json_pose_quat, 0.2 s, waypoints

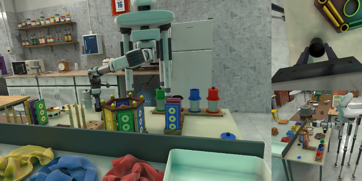R 383 -360 43, 0 0 -100, 99 11 0, 51. Base. Camera 1581 -62 416, -97 -3 -24, -1 100 -8
{"arm": {"position": [0.383, -0.360, 0.043], "rotation": [0.001, 0.668, 0.744, 0.000], "gripper": 0.051}, "base": [0.000, 0.000, 0.000]}

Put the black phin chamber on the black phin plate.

{"arm": {"gripper": 0.046}}
